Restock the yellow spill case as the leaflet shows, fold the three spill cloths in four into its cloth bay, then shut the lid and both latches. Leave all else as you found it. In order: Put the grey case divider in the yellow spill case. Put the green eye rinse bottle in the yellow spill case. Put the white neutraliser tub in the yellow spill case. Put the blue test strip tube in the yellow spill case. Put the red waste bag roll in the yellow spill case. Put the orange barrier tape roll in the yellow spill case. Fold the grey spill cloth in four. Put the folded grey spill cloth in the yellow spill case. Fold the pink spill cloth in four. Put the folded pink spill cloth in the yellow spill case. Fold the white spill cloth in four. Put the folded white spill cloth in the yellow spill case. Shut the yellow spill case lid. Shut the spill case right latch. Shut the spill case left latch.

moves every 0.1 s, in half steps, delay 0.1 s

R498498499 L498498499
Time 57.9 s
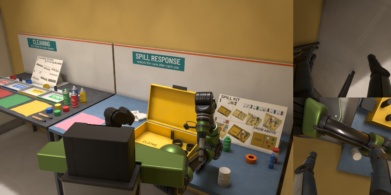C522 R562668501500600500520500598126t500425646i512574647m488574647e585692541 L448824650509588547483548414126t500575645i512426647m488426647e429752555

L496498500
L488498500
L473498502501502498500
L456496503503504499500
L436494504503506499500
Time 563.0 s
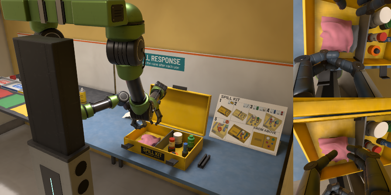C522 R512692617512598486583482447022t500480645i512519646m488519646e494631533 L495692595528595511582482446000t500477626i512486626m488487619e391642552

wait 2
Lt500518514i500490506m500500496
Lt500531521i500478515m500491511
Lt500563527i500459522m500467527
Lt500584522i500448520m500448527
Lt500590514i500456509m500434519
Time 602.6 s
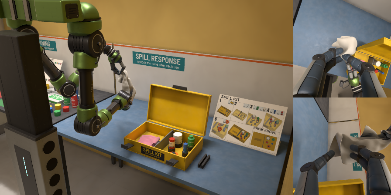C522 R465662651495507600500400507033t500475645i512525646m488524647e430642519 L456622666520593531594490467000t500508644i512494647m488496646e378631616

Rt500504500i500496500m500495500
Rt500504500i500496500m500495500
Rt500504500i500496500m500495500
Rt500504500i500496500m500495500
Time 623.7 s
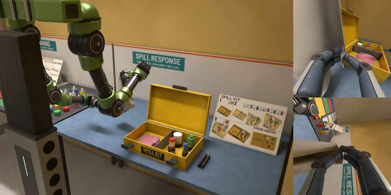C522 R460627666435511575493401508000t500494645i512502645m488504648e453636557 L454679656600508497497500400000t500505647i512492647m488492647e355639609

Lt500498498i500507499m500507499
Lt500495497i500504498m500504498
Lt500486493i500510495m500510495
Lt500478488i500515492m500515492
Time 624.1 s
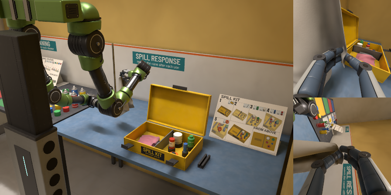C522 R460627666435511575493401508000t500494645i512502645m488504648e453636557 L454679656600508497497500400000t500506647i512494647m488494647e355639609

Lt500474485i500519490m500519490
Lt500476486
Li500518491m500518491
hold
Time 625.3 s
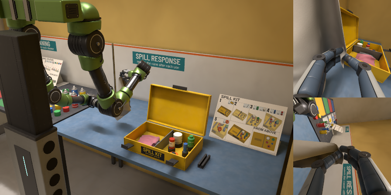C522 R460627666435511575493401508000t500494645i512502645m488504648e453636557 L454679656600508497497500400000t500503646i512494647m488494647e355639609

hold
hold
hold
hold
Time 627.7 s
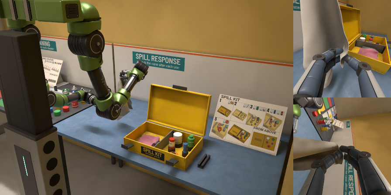C522 R461627661445514582496401514000t500494645i512502645m488504647e449639551 L446676655598522503500516401000t500503646i512494647m488494647e348642598

R498500466489524503500 L450470497532490527500
R498500466489524503500 L449468499532490527500
R495502464489524503500 L451466500532490525500
R496502462489524503500 L450466501532490525500
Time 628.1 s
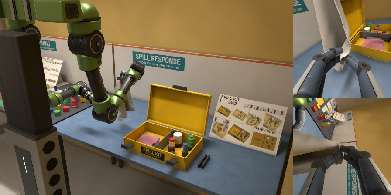C522 R461628656456518588499402520000t500494645i512503645m488504647e446640546 L438671655593535513501532405000t500503645i512495647m488494647e343642590

R494504461491524504500 L451466502532490525500
R494504461491524504500 L451464502532490527500
R494504461490524501500 L454464502532490527500
R494504461490524501500 L454464502532490527500
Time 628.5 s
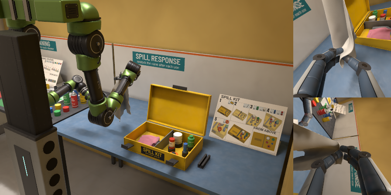C522 R461628651467523592504403525000t500494645i512503646m488503647e442642540 L431666656586544524500548412000t500503645i512495647m488494647e339642583

R492508460489524503500 L454466502532490527500
R492510460489524503500 L455466500532492527500
R491516459489524503500 L456464498532492527500
R489522458489524503500 L458464499532490527500
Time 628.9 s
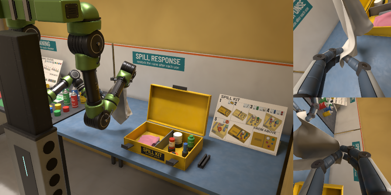C522 R460630645479528594508405530000t500494645i512503646m488503647e438642533 L424662657578551536496562422000t500503645i512495647m488494647e336642579

R487526456491524504500 L459464498533490526500
R488530455489524503500 L461464499532490525500
R487532454489524503500 L460464496532490525500
R487534454489524503500 L462464497531490526500
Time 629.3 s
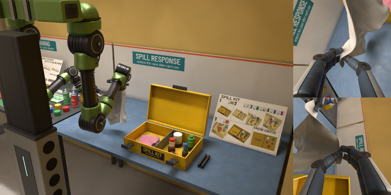C522 R459635638491533594514407534000t500494645i512503646m488503647e433642525 L417656657569554549490574433000t500502645i512495647m488494647e333641575

R486536455490524501500 L463468495532490527500
R484538457490524501500 L465470495531490526500
R482540458490524501500 L467474493532490525500
R481542459491524504500 L468478491530490524500
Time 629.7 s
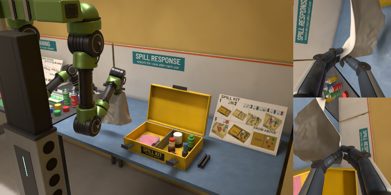C522 R457641632502538592519409537000t500494645i512503646m488503647e430641515 L411652657558554561482582445000t500502645i512495647m488494647e328640573

R480542461492520502500 L472480492527492522500
R481540467493518503500 L475484491523494519500
R485530474494514501500 L481488493518494516500
R488522481 L486494496514496511500
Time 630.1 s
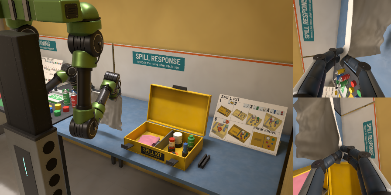C522 R454647627511542590524411539000t500494645i512503646m488503647e429639506 L407649656550551570475586456000t500502645i512495647m488494647e324639573

R493512489497506501500
L496498500
hold
hold
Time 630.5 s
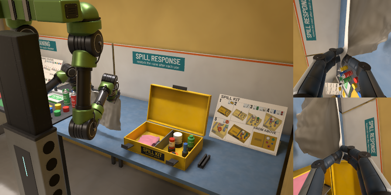C522 R453649625513543589526411539000t500494645i512504646m488503647e429639504 L407649656548550572473587458000t500502645i512495647m488494647e323639573

hold
hold
hold
hold
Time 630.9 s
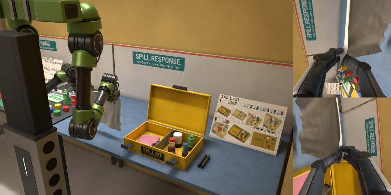C522 R453649625513543589526411539000t500494645i512504646m488503647e429639504 L407649656548550573473587458000t500502645i512495647m488494647e323639573

R501500498
hold
hold
hold
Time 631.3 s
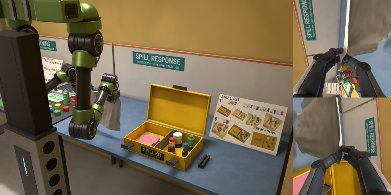C522 R453649625513543589526412539000t500494645i512504646m488503647e429639504 L407649656548550573473587458000t500502645i512495647m488494647e323639573

hold
hold
hold
hold
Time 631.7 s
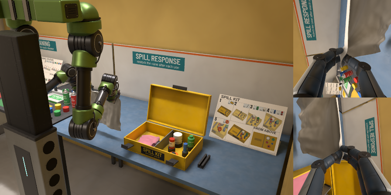C522 R453649625513543589526412539000t500494645i512504646m488503647e429639504 L407649656548550573473587458000t500502645i512495647m488494647e323639573

hold
hold
hold
hold
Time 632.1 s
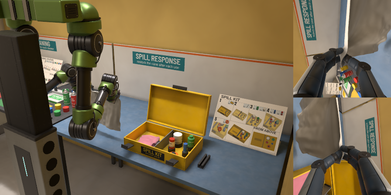C522 R453649625513543589526412539000t500494645i512504646m488503647e429639504 L407649656548550573473587458000t500502645i512495647m488494647e323639573

hold
hold
hold
hold
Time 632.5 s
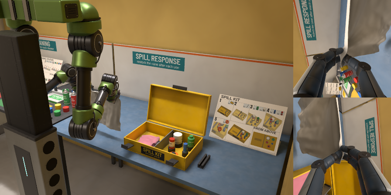C522 R453649625513543589526412539000t500494645i512504646m488503647e429639504 L407649656548550573473587458000t500502645i512495647m488494647e323639573

hold
hold
hold
hold
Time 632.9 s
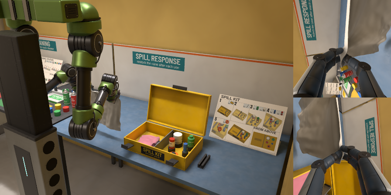C522 R453649625513543589526412539000t500494645i512504646m488503647e429639504 L407649656548550573473587458000t500502645i512495647m488494647e323639573

hold
R499502497 L497502498
R499504494 L495504497
R496508491 L494508494
R495512490 L492512490
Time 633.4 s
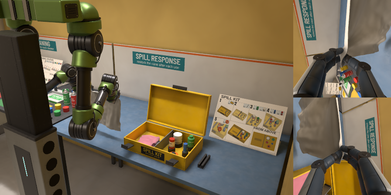C522 R453649625513543589526412539000t500494645i512504646m488503647e428639504 L406649655548550573473587458000t500502645i512495647m488494647e322639573

R492518486497500501500 L491518487
R491520485 L491522485
R490522482 L489524484
R490524482 L489524484
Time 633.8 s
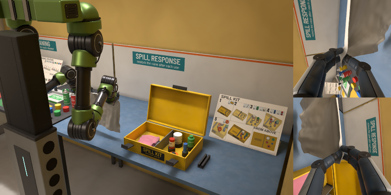C522 R452652623513544589526412540000t500494645i512504646m488503647e428638501 L405652653548550573473587458000t500502645i512495647m488494647e319638571

R492524483 L488524485
R492526486 L488526485
R494526487499500502500 L491528487
R495530490 L494530491
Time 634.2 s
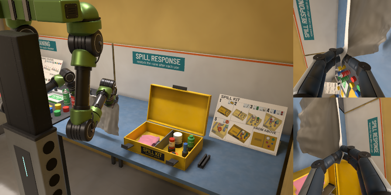C522 R450656621513544589526412540000t500494645i512504646m488503647e428637497 L404656651548550573473587458000t500502645i512495647m488494647e315636569

R499532494497500501500 L496532495497500501500
R501534498497500501500 L498534499
R504536505497500501500 L502538504496500502500
R508538510496500502500 L507538511
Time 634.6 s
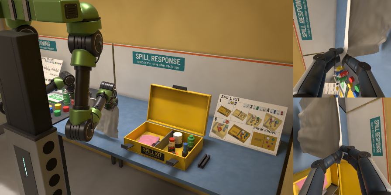C522 R450661621512545588527413541000t500494645i512504646m488503647e427636496 L403661651547551572472586458000t500502645i512495647m488494647e314635568

R513538517496500502500 L512540519496500502500
R518540523496500502500 L516540527496500502500
R521540530495500504500 L519542531495500504500
R524542534 L521542534495500504500
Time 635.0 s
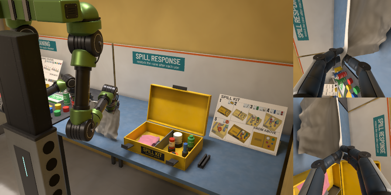C522 R452668624512547587528414543000t500494645i512504646m488503647e427638500 L405667654547553571471585456000t500502645i512495647m488494647e318637569

R525542535493500503500 L524542537495500504500
R527542536493500503500 L523542538493500503500
R526540538493500503500 L524542537493500503500
R526540538493502503500 L523542538
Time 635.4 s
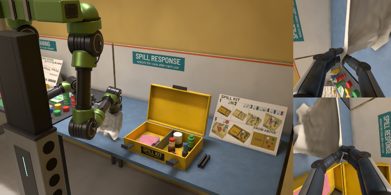C522 R456674629511550586529416545000t500494645i512504646m488503647e429640508 L409674660546556569470583453000t500502645i512495647m488494647e324639573

R524540537 L523542538495500504500
R524540537495500504500 L524540537495500504500
R525538535495500504500 L524538537495500504500
R525536535495500504500 L523538535495500504500
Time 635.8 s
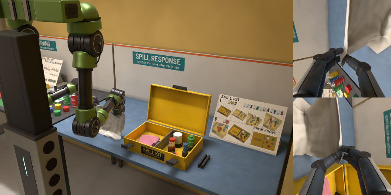C522 R459681635510552585531418547000t500494645i512504646m488503647e431641515 L413680665545558568468581451000t500502645i512495647m488494647e331641578

R525534535494500501500 L523536535495500504500
R525534535494500501500 L523534535
R525534535494500501500 L523532535496500502500
R525532535495500504500 L523532535496500502500
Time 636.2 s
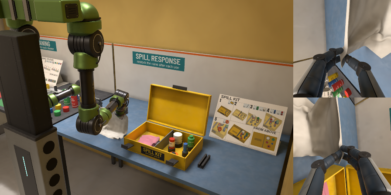C522 R463686641509555583532419550000t500494645i512504646m488503647e433642523 L417686671544561567467580450000t500502645i512495647m488494647e336642583

R524532534 L521530537494498501500
R524530534495500504500 L521532537495498504500
R522528533 L521530534495500504500
R520526529496502502500 L520526529
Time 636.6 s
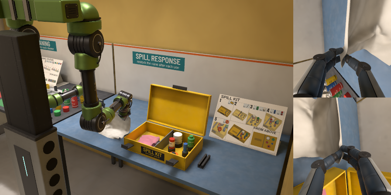C522 R467691647508557582534421551000t500494645i512504646m488503647e436642530 L420691677542563565466578447000t500502645i512495647m488494647e342642588

R515520521 L514520523
R511512516497500501500 L509512515497500501500
hold
R503502502 L501502503
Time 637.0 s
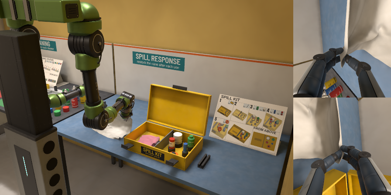C522 R469694650508558581534422552000t500494645i512504646m488503647e438642534 L423694680542564564465577446000t500502645i512495647m488494647e345642591

hold
L498500499
hold
hold
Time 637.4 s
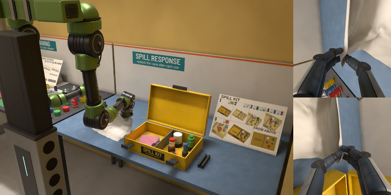C522 R469695650507558581534422553000t500495645i512504646m488503647e438642535 L423694680542564564465577446000t500502645i512495647m488494647e345642592

R499498497500502500500 L501498503
R499498497500504500500 L502500504500502500500
R499500497500508500500 L506500509500506500500
R499500497500510500500 L510500514502510501500
R501500498500514500500 L515498521502514501500
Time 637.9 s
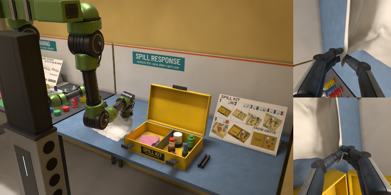C522 R469695650509558581535422552000t500494645i512504646m488503647e438642534 L423695681543564563464576446000t500502645i512495647m488494647e346642593

R501500498500516500500 L517500525500516500500
R499502497500516500500 L518502523500516500500
R499506494500516500500 L516506520500514500500
R495510492500512500500 L509510513500512500500
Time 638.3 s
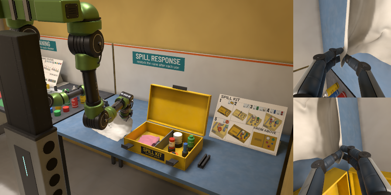C522 R470695650516558580539422549000t500494645i512504646m488503647e437642533 L426695685548564560460576450000t500502645i512495647m488494647e349642596

R493516489497508501500 L501516503499508502500
R487522483 L491522492
R483526478496502502500 L485524483498504503500
R478528472 L479526477
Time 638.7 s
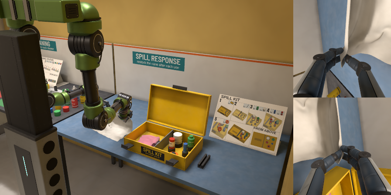C522 R469698649519559579542423548000t500494645i512504646m488503647e436642532 L427698685550565557457576451000t500502645i512495647m488494647e349642597

R474528470 L475526472
R474526467499502502500 L471526467499500502500
R472526466 L471526467
R472528466499500502500 L471528467
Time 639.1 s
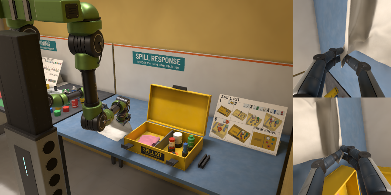C522 R465702644519560578543424549000t500494645i512504646m488503647e435642528 L423702681550566556456575451000t500502645i512495647m488494647e346642593

R473528469 L473528469499500502500
R473528469 L471528470
R474528470 L473528471
R478526472 L477524473
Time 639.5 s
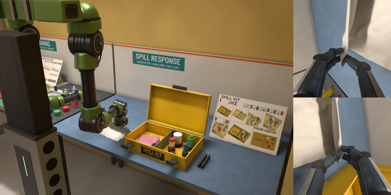C522 R461706640518560578543424549000t500494645i512504646m488503647e434642524 L419706677549567556455574450000t500502645i512495647m488494647e343642589

R481524474 L479522477
R484518480 L484516480
R488514485 L487512487
hold
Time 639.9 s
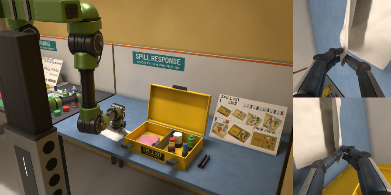C522 R458710637518560578543424549000t500494645i512504646m488503647e433642521 L416710673549567556455574450000t500502645i512495647m488494647e341642587

L494504494
hold
hold
hold
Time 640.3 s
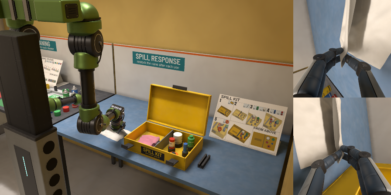C522 R458711636518560578543424549000t500494645i512504646m488503647e433642521 L415711672549567555455574450000t500502645i512495647m488494647e340642586

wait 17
R495502492 L496502495
R493506489 L491506492500498500500
R487512483 L486512484
R483518478500498500500 L481516481
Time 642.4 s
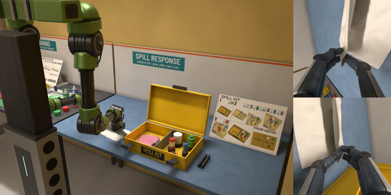C522 R457712635518560578543424549000t500494645i512504646m488503647e433642520 L415712672549567556456574450000t500502645i512495647m488494647e340642586

R480520476 L479520477500498500500
R478522474 L477522476
R480522476 L479522477500498500500
R482520477 L481520478
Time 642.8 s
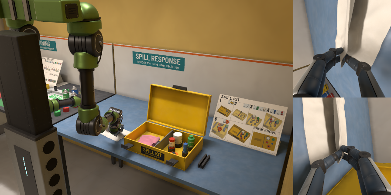C522 R454715632517560578543424549000t500494645i512504646m488503647e433642517 L412715668549567556456574449000t500502645i512495647m488494647e338642583

R483518478 L482520479
R485518479 L482518479
R485518479 L482518479
R485518479 L484516480
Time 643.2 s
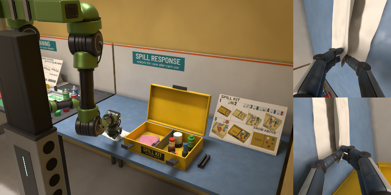C522 R451718629517560578543424549000t500494645i512504646m488503647e432641515 L409718666549567556456574449000t500502645i512495647m488494647e336642581

R486516481 L485516483
R488512485 L488512485
R492508490
hold
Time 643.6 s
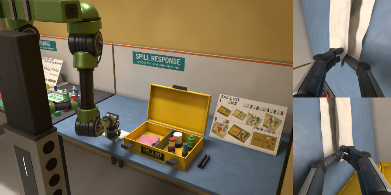C522 R450720627517560578543424549000t500494645i512504646m488503647e432641513 L407720663548567556456574449000t500502645i512495647m488494647e334642580

hold
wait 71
R497498493 L496500495
R493500489 L491500492
R490500486 L489500488
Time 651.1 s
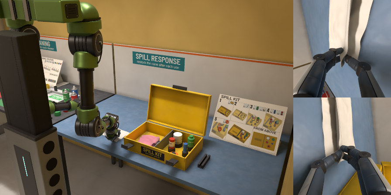C522 R449720626517560578543424549000t500494645i512504646m488503647e432641513 L407721663548567556456574449000t500502645i512495647m488494647e334642579

R490500486 L489498488
R493498489 L490498489
hold
hold
